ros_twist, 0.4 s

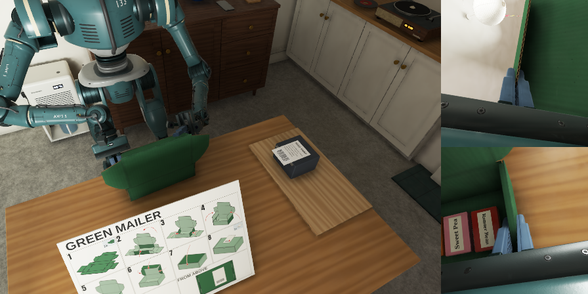R 507 -117 870, 62 3 -79, 4 -100 0, 9. L 561 77 1019, 64 -62 45, 59 3 -81, 2. Base. Camera 1191 -116 1688, -59 32 -74, 45 89 4

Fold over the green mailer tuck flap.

right_twist: {linear: {x: 0.000, y: 0.000, z: 0.000}, angular: {x: 0.00, y: 0.00, z: 0.00}}
right_gripper: {position: 0.000}
left_twist: {linear: {x: 0.003, y: 0.000, z: -0.005}, angular: {x: 0.01, y: -0.16, z: 0.00}}
left_gripper: {position: 0.000}
cmd_vel: {linear: {x: 0.000, y: 0.000}, angular: {z: 0.000}}
